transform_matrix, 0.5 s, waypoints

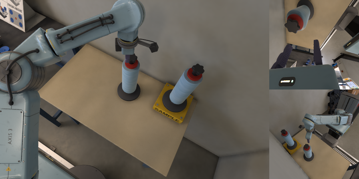R 643 17 1164, 1 -1 -100, -84 -55 -1, 64. Camera 304 -171 1648, 43 18 -88, 50 -86 7
matrix: 0.549 -0.835 0.011 0.643 -0.835 -0.550 -0.007 0.017 0.012 -0.005 -1.000 1.164; gripper: 0.064

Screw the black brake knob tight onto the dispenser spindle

done
